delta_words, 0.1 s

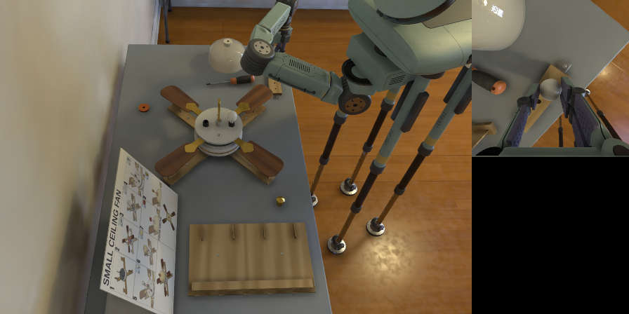R 222 1197 1464, -10 99 -4, 80 10 59, 36. Base. Camera 2042, 4 79 61, 100 -5 0

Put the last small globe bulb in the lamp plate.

R up 3 close 2 B500500500
